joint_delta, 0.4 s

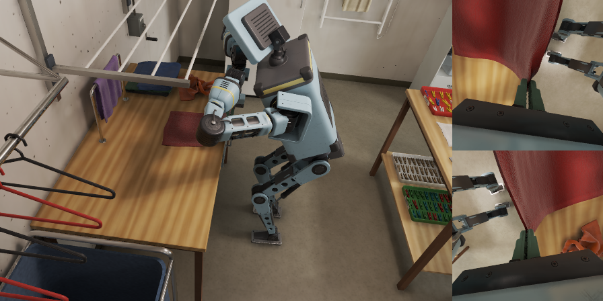R joints 125 31 -76 139 103 -99 20, 303 -104 976, 5 -1 -100, 100 0 5, 3. L joints 124 36 -74 141 104 -100 17, 306 128 979, 5 0 -100, -100 -1 -5, 6. Torso joints 369. Base. Camera 222 1434 1994, 5 -73 -69, -99 -12 6

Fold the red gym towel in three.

R481507487485476503474498 L472505480491467507481501 B500500500
